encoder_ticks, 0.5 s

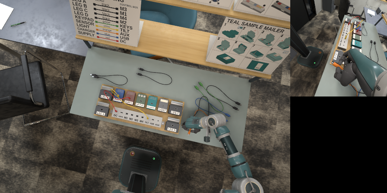R joints 77 59 -94 90 -64 74 128, 450 -230 1024, -36 -14 -92, 12 97 -20, 0, tips 18 36 106, 19 56 108, 6 46 62, -10 44 55, -22 43 50. Torso joints 849. Base. Camera 415 29 2155, 16 4 -99, 22 -98 -1
2927,2723,978,3070,1316,2886,3503,0,18,36,106,19,56,108,6,46,62,-10,44,55,-22,43,50,849,0,0,2048

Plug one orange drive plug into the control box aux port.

2994,2662,973,3061,1329,2866,3652,0,20,46,101,21,46,100,7,46,62,-10,44,55,-22,43,50,848,0,0,2048
